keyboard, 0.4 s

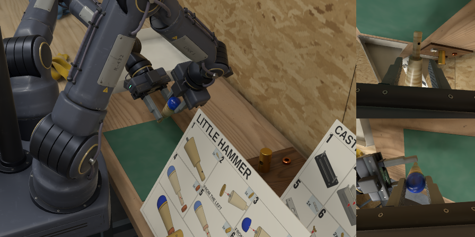R 8 749 1172, -37 82 44, 44 58 -69, 34. L -18 802 1204, 52 57 -63, 77 0 64, 46. Base. Camera 917, 1 56 83, 100 -2 0

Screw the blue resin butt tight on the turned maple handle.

R> i4 q8 l4 x10 L> d3 r5 s3
